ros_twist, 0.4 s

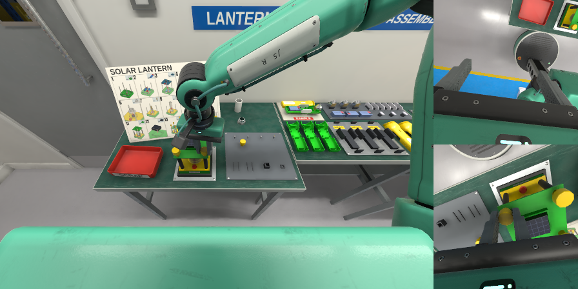R 389 40 151, 0 -1 -100, 18 98 -1, 23. L 307 466 566, 0 0 -100, 0 -100 0, 110. Base. Head 0 52. Camera 128 1 513, 62 0 -79, 0 -100 0

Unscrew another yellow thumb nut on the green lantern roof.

right_twist: {linear: {x: 0.001, y: -0.002, z: 0.001}, angular: {x: 0.00, y: 0.00, z: 2.25}}
right_gripper: {position: 0.000}
left_twist: {linear: {x: 0.000, y: 0.000, z: 0.000}, angular: {x: 0.00, y: 0.00, z: 0.00}}
left_gripper: {position: 0.110}
cmd_vel: {linear: {x: 0.000, y: 0.000}, angular: {z: 0.000}}
head: {pan: 0.00, tilt: 0.00}
